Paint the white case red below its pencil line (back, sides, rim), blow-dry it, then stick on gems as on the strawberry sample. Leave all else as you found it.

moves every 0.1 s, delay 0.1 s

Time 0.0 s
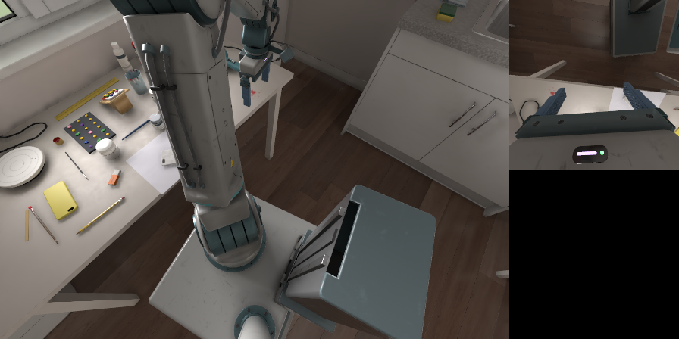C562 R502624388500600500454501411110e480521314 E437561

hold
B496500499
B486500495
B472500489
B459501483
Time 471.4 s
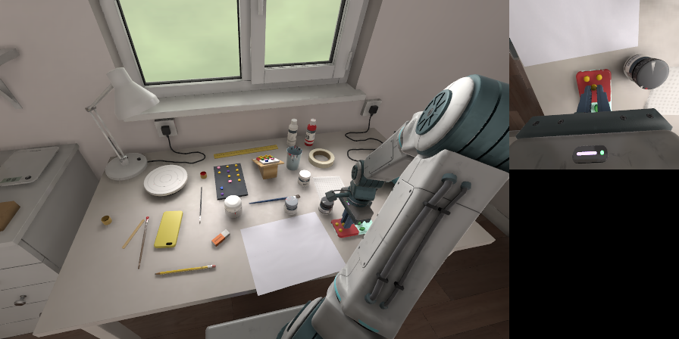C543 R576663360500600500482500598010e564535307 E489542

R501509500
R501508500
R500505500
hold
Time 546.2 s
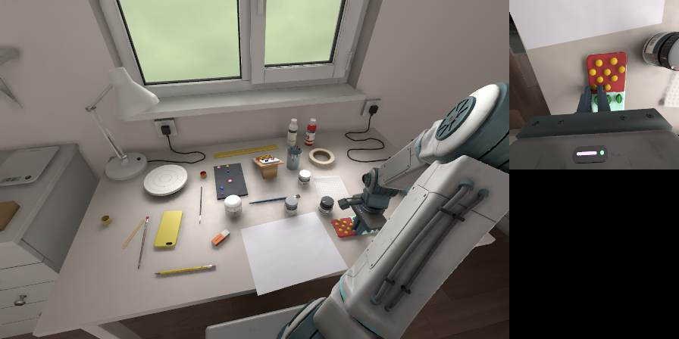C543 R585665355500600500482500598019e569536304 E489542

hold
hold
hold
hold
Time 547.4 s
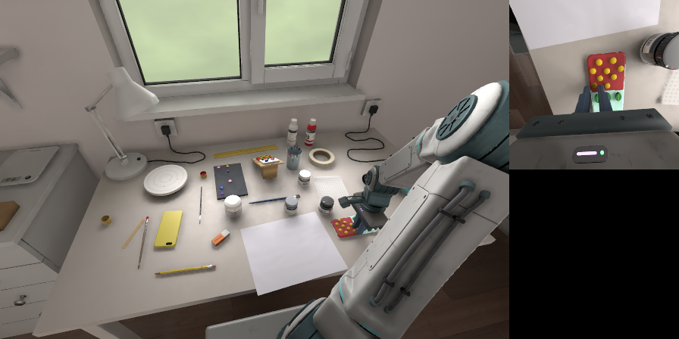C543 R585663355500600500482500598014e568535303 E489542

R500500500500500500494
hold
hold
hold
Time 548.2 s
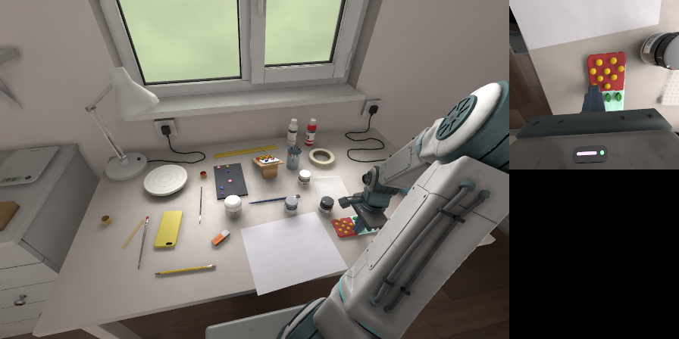C543 R585663355500600500482500598000e568535303 E489542

R500505500
hold
hold
R499499501
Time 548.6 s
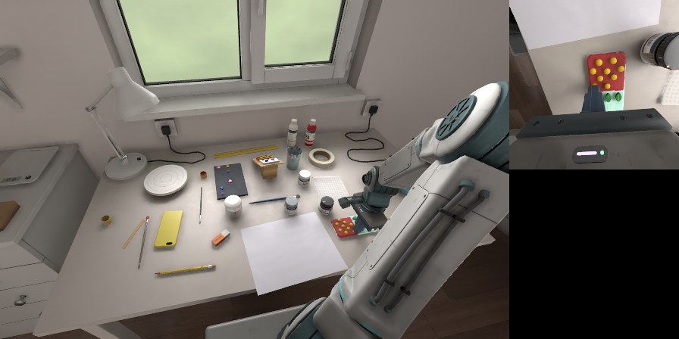C543 R585663355500600501482500598000e568535303 E489542

R497493503
R488484509
R477477516500500500510
R467475524500500500506
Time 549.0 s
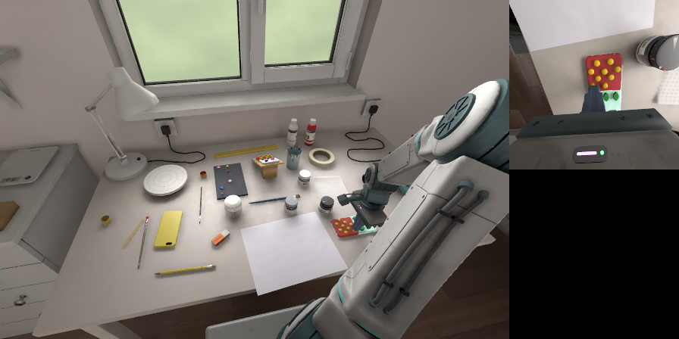C543 R583660357500600500482500598000e566534302 E489542

R463477527500500500505
R461480529e486497507
R459483530500500500506
R458486531
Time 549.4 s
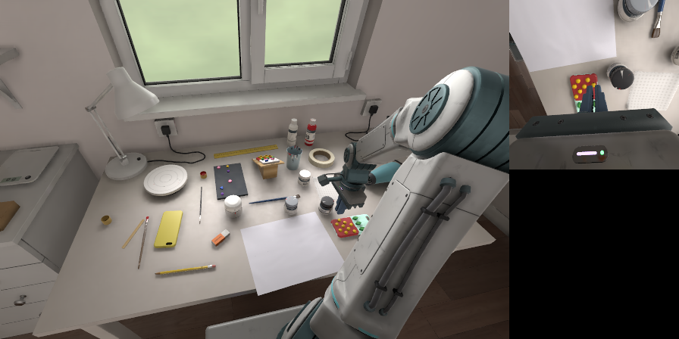C543 R568651367500600500482500598003e558532304 E489542

R457489532
R457490531
R458490531500500501503
R457490532
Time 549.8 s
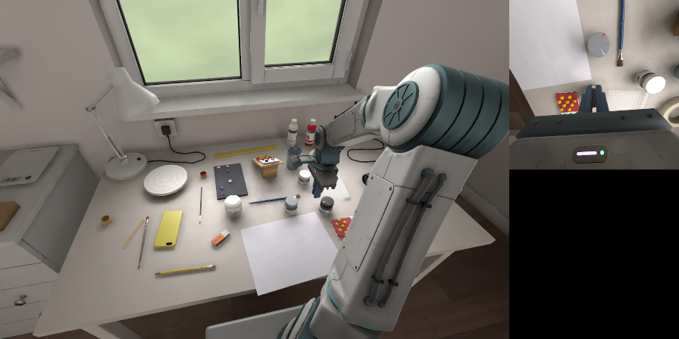C543 R550646380501600500482500598006e553533311 E489542

R457490532500500500500e490510522
R457490532e490512523
R457490531500500500504
R458490531
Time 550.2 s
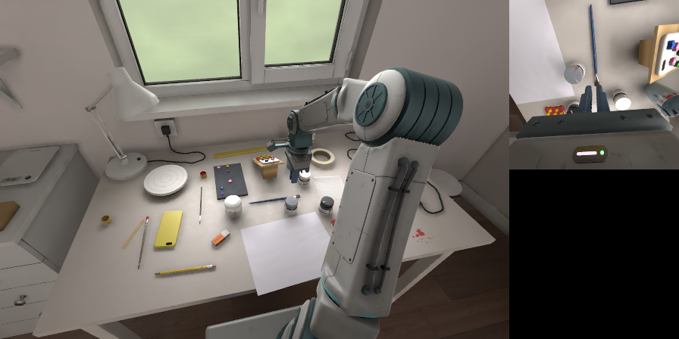C543 R532641394500600500482500598008e548537320 E489542

R457491532
R457494532
R457498531
R458503530
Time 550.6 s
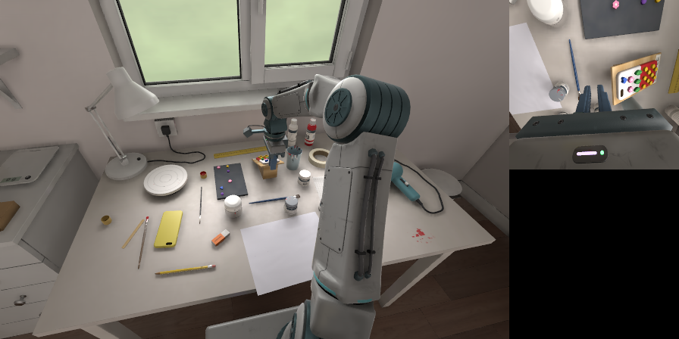C543 R514637407500600500482500598012e541544331 E489542

R460508530501500500504
R462516529e479531529
R463523527
R464527526
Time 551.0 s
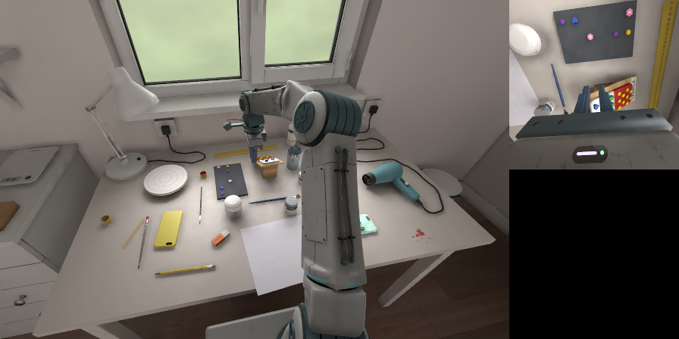C543 R497640420500600500482500598016e531555343 E489542

R464527527
R465527526
R467526525500500500503
R474520520
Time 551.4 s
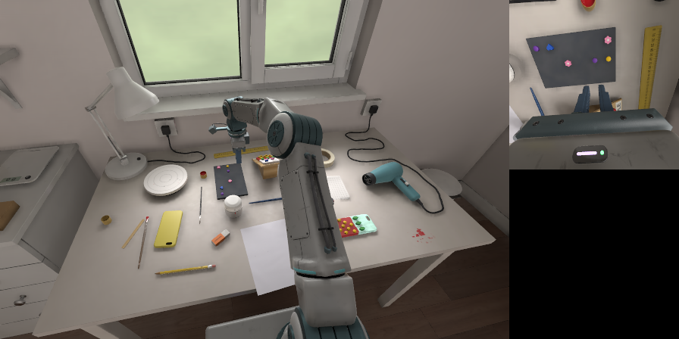C543 R482652431500600500482500598016e519572354 E489542

R482514513
R492506507
hold
hold
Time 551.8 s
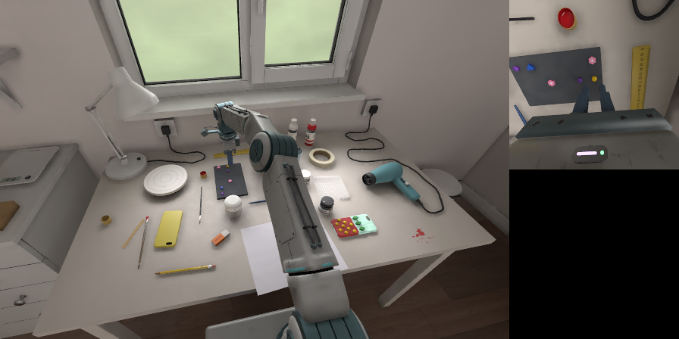C543 R474658437500600500482501598019e511585358 E489542

hold
R500500500
hold
hold
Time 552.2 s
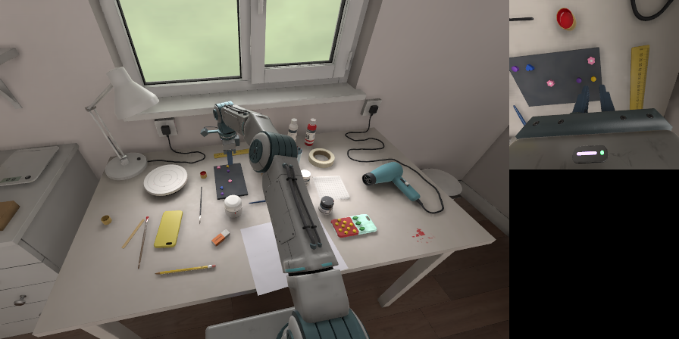C543 R474658437500600500482500598019e511585358 E489542

R498504499
R496508499
R495513499
R496514500
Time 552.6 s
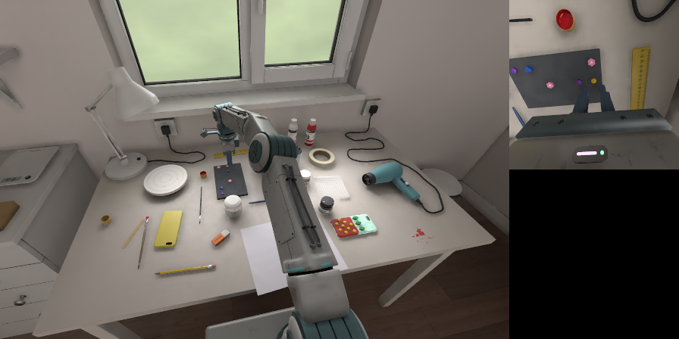C543 R473660437500600500482500598019e510586359 E489542

R498511500
R499507500
hold
hold
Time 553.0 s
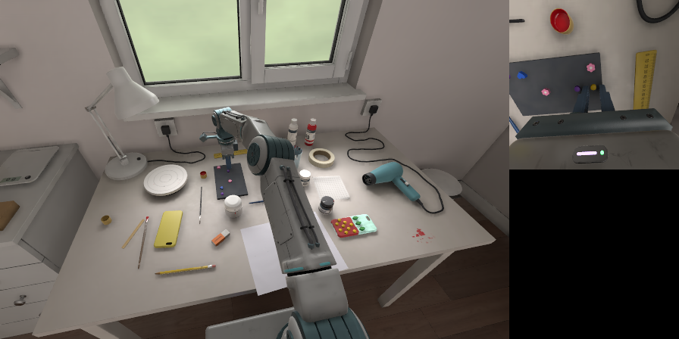C543 R472664437500600500482500598019e509588359 E489542

R500500499501500500491
hold
hold
hold
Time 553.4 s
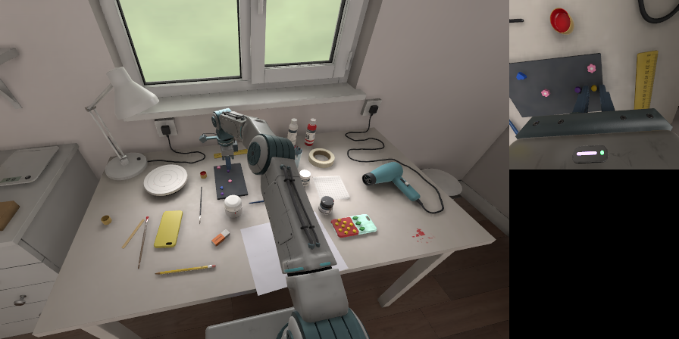C543 R472665436500600501482499598019e510587359 E489542

hold
hold
hold
R500500500499500500497
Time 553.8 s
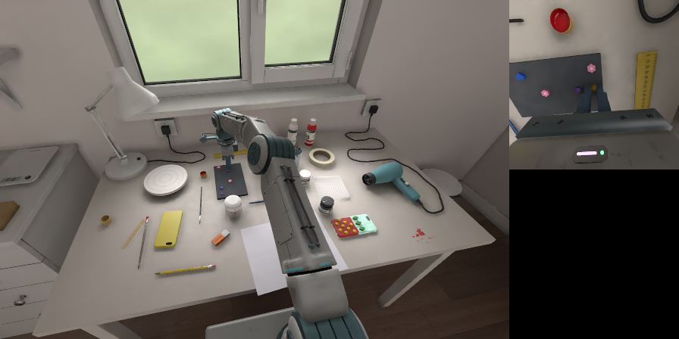C543 R472665436500600501482499598011e510587359 E489542

hold
hold
R500500500501500500495
hold
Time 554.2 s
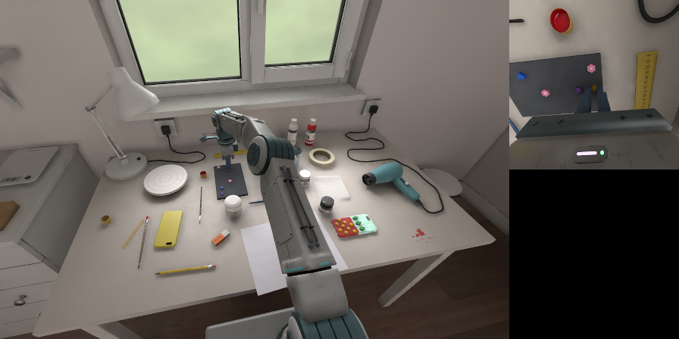C543 R472665436500600500482500598010e509588359 E489542

hold
hold
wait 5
R501494499
R503488498
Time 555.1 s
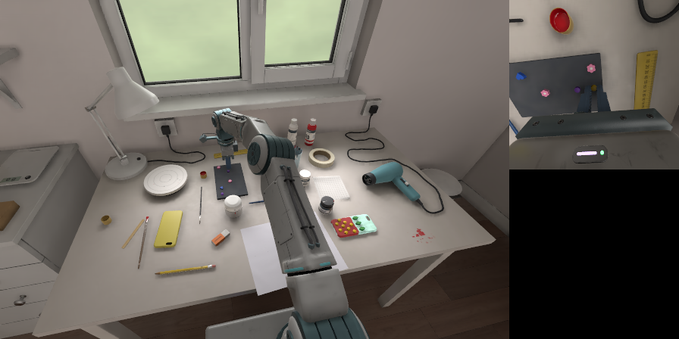C543 R472664436500600501482500598010e510587359 E489542

R512479493
R522473487e525465491
R531468481
R535468478
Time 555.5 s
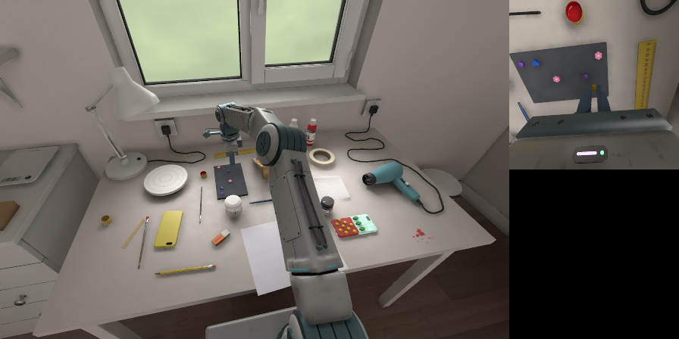C543 R478656433500600501482499598010e515578357 E489542

R536468476
R537469476
R538472476
R539476476
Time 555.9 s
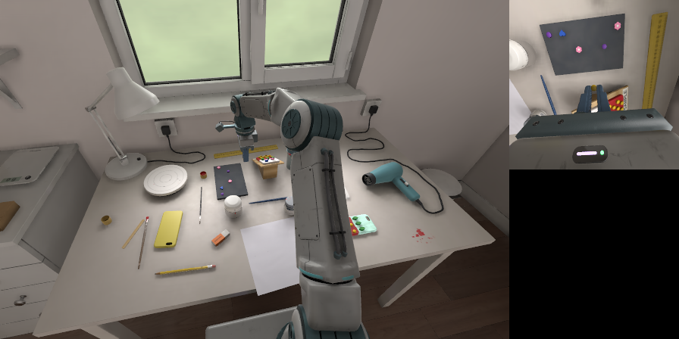C543 R493643423500600501482499598010e527560347 E489542

R541484475499500500500
R543493473
R544500473
R544502473e524482475
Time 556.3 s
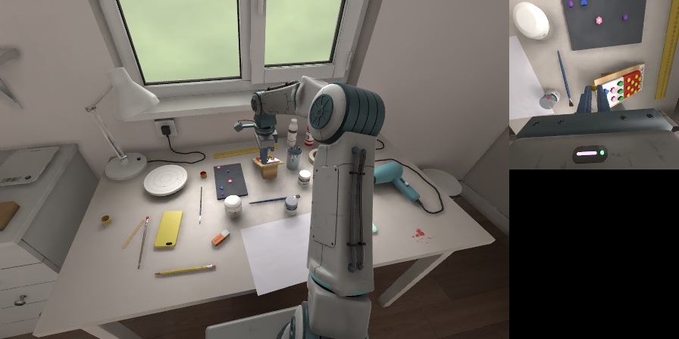C543 R511637412500600501482499598010e537548336 E489542

R544505473
R544507472
R544509472
R544509472
